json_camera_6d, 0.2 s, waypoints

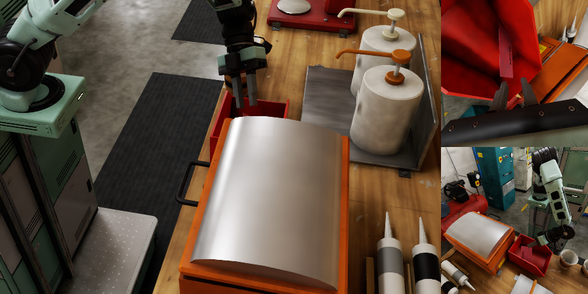R 62 -106 1164, 12 99 0, 77 -9 -63, 27. Camera 862, 1 -73 -68
{"arm": {"position": [0.062, -0.106, 1.164], "rotation": [0.626, -0.077, 0.776, 0.771, -0.093, -0.630], "gripper": 0.027}}

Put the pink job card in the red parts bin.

{"arm": {"position": [0.042, -0.141, 1.146], "rotation": [0.626, -0.078, 0.776, 0.770, -0.093, -0.631], "gripper": 0.045}}
